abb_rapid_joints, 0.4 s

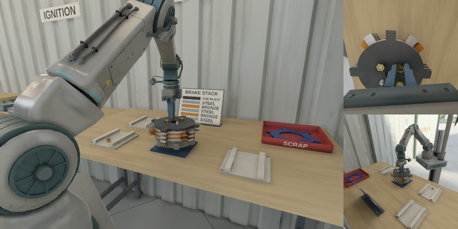R joints -19 47 29 74 -23 64 -77, 561 364 137, 1 1 -100, 79 62 1, 16. Torso joints 511. Base. Camera 89 -324 370, 55 79 -27, 82 -57 -2
MoveAbsJ [-19.1,46.9,29.5,74.1,-23.4,64.4,-77.4], vmax, fine, tool0;
g_MoveTo 16.1;
Set_torso [511.1];
Set_base [0.0,0.0,0.0];

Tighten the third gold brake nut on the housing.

MoveAbsJ [-26.0,44.8,17.0,74.0,-13.1,63.0,-27.8], vmax, fine, tool0;
g_MoveTo 0.1;
